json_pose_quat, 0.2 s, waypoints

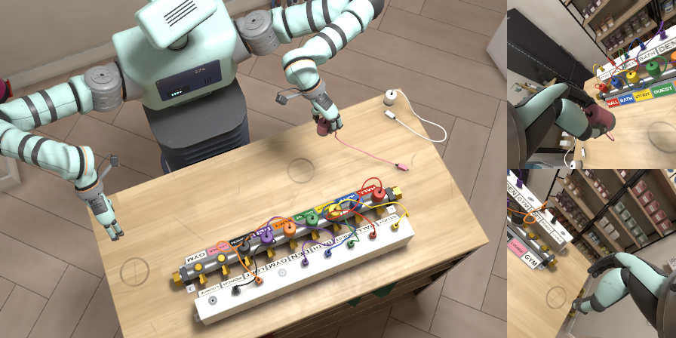R 442 -309 276, 0 0 -100, 100 0 0, 53, tips 13 6 104, 20 72 105, 6 72 105. L 390 286 264, 1 1 -100, -85 -53 -1, 28, tips 13 -17 104, 20 -57 105, 5 -57 105. Base. Camera 974 -88 1572, -38 11 -92, 37 93 -4
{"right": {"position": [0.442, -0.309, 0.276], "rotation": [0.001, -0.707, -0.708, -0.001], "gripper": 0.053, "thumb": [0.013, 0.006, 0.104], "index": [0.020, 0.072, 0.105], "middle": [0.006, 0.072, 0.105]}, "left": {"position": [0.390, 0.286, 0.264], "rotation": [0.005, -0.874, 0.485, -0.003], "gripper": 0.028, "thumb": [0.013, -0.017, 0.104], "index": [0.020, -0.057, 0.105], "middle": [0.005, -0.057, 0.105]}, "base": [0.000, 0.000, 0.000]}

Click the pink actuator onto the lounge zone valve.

{"right": {"rotation": [0.001, -0.706, -0.708, -0.002]}, "left": {"position": [0.382, 0.188, 0.284], "rotation": [0.002, -0.857, 0.516, -0.002], "gripper": 0.014, "thumb": [0.015, -0.044, 0.096], "index": [0.018, -0.043, 0.101], "middle": [0.005, -0.044, 0.100]}}
